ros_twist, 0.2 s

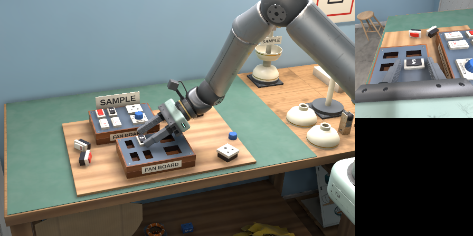R 549 -356 870, 87 1 -49, 1 -100 0, 57. Base. Camera 806 706 1578, -27 -82 -51, -95 30 2

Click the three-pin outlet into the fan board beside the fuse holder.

twist: {linear: {x: -0.022, y: 0.010, z: 0.103}, angular: {x: -0.02, y: 0.09, z: 0.07}}
gripper: {position: 0.062}
cmd_vel: {linear: {x: 0.000, y: 0.000}, angular: {z: 0.00}}
